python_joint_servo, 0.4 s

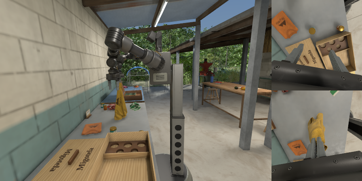R joints 114 23 -114 107 -67 18 69, 506 -161 397, -1 5 -100, -97 -24 0, 4. L joints 125 44 -118 130 -72 17 55, 422 295 427, 1 -1 -100, -90 45 -1, 75. Torso joints 928. Base. Camera 69 1284 602, 17 -97 -19, -99 -16 -5
right.servo_j([1.984, 0.399, -1.988, 1.864, -1.176, 0.312, 1.208])
right.gripper.move(0.004)
left.servo_j([2.182, 0.776, -2.061, 2.262, -1.256, 0.295, 0.967])
left.gripper.move(0.075)
torso.move(0.928)
base.move(0.000, 0.000, 0.000)

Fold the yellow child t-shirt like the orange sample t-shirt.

right.servo_j([2.014, 0.533, -1.859, 1.838, -1.108, 0.497, 1.168])
right.gripper.move(0.000)
left.servo_j([2.182, 0.777, -2.062, 2.260, -1.257, 0.295, 0.964])
